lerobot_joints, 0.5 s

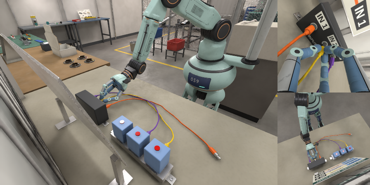R joints 26 51 104 -31 -54 73, 651 -214 55, 94 0 -34, 17 -87 47, 9, tips 0 -15 146, 8 4 144, -11 9 146. Torso joints 292. Base. Camera 914 287 432, -59 -59 -55, -69 72 -4
{"j1.pos": 25.6, "j2.pos": 50.7, "j3.pos": 103.8, "j4.pos": -31.3, "j5.pos": -54.4, "j6.pos": 73.2, "grip.pos": 7, "thumb_x.pos": 0.0, "thumb_y.pos": -14.8, "thumb_z.pos": 146.1, "index_x.pos": 7.6, "index_y.pos": 4.4, "index_z.pos": 143.6, "middle_x.pos": -11.3, "middle_y.pos": 9.0, "middle_z.pos": 146.1, "t1.pos": 292.4, "forward.pos": 0.0, "left.pos": 0.0, "turn_left.pos": 0.0}

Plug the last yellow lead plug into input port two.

{"j1.pos": 27.1, "j2.pos": 51.5, "j3.pos": 101.8, "j4.pos": -37.3, "j5.pos": -54.7, "j6.pos": 75.7, "grip.pos": 0, "thumb_x.pos": 0.0, "thumb_y.pos": -6.5, "thumb_z.pos": 141.9, "index_x.pos": 2.6, "index_y.pos": 1.1, "index_z.pos": 141.0, "middle_x.pos": -3.0, "middle_y.pos": 1.0, "middle_z.pos": 140.9, "t1.pos": 292.5, "forward.pos": 0.0, "left.pos": 0.0, "turn_left.pos": 0.0}
